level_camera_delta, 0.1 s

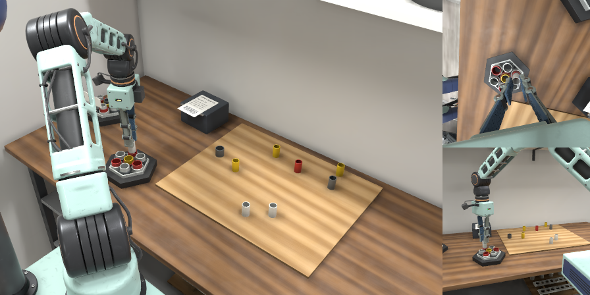R -252 808 1120, 0 100 0, 16 0 99, 20. Base. Camera 907, 1 60 80, 100 -1 0

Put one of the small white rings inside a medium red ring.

R500509500500500500496 B500500500
